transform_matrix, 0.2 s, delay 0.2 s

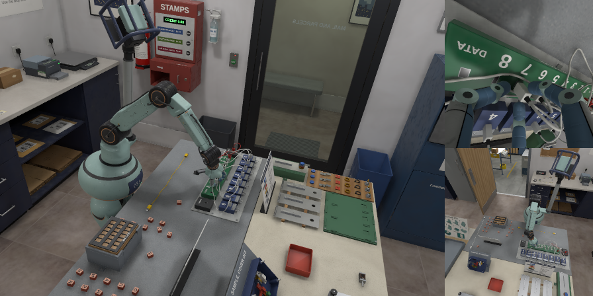R 517 81 943, 3 41 -91, 1 91 41, 28, tips 0 -22 147, 19 12 147, -19 11 147. Base. Camera 879 -1278 2023, -21 82 -53, 95 29 8
matrix: -0.999 0.013 0.029 0.517 0.024 0.910 0.414 0.081 -0.022 0.414 -0.910 0.943; gripper: 0.028; thumb: 0.000 -0.022 0.147; index: 0.019 0.012 0.147; middle: -0.019 0.011 0.147
base: 0.000 0.000 0.000

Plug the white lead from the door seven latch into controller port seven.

matrix: -1.000 0.026 0.000 0.516 0.026 0.998 0.055 0.086 0.001 0.055 -0.998 0.959; gripper: 0.024; thumb: 0.000 -0.018 0.147; index: 0.016 0.009 0.147; middle: -0.016 0.009 0.147
